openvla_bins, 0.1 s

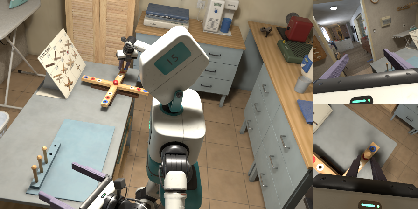R -226 -249 1987, -27 48 83, 92 -14 38, 36. L -285 225 873, -90 -31 32, 43 -43 80, 128. Base. Camera 1151, 13 -78 -61

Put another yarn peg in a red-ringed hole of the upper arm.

128 132 112 129 123 124 72 128 128 128 128 128 128 255 128 128 128
